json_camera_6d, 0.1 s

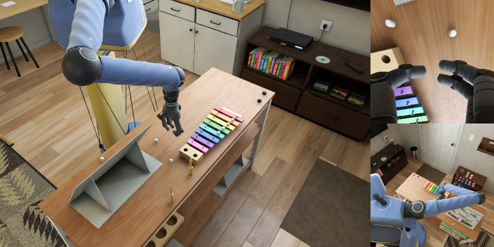R -66 37 1469, -1 72 69, -60 -56 58, 22, tips 0 -23 159, 15 21 160, -15 21 160. Base. Camera 1131, 1 -72 -70
{"arm": {"position": [-0.066, 0.037, 1.469], "rotation": [-0.803, 0.405, -0.437, -0.596, -0.557, 0.578], "gripper": 0.022, "thumb": [0.000, -0.023, 0.159], "index": [0.015, 0.021, 0.160], "middle": [-0.015, 0.021, 0.160]}, "base": [0.000, 0.000, 0.000]}

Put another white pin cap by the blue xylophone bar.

{"arm": {"position": [-0.118, 0.047, 1.470], "rotation": [-0.838, 0.371, -0.401, -0.546, -0.582, 0.603], "gripper": 0.022, "thumb": [0.000, -0.023, 0.159], "index": [0.015, 0.021, 0.160], "middle": [-0.015, 0.022, 0.160]}, "base": [0.000, 0.000, 0.000]}
